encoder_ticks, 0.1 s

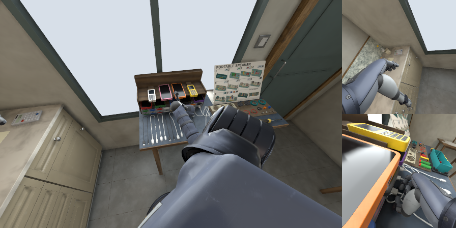R joints 3 14 29 86 -33 -84 112, 363 -617 9, 27 -31 -91, -69 -72 4, 10, tips 17 29 107, 17 65 108, 7 44 74, -10 41 65, -21 39 60. L joints 84 15 -50 88 45 -108 51, 608 60 454, 0 0 -100, -100 0 0, 96, tips 15 12 123, 21 -106 124, 4 -106 125, -13 -107 122, -28 -104 102. Torso joints 843. Base. Head -53 50. Camera 97 -62 691, 39 -51 -76, -79 -61 0
2078,2212,2378,3025,1677,1088,3326,10,17,29,107,17,65,108,7,44,74,-10,41,65,-21,39,60,3004,2222,1474,3052,2566,820,2623,96,15,12,123,21,-106,124,4,-106,125,-13,-107,122,-28,-104,102,843,0,0,2048,1450,2614

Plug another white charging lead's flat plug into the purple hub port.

2073,2221,2368,3025,1687,1083,3335,3,17,34,107,18,60,108,7,43,74,-10,41,65,-21,39,59,3004,2222,1474,3052,2565,820,2624,96,15,12,123,21,-106,124,4,-106,125,-13,-107,122,-28,-104,102,843,0,0,2048,1450,2614
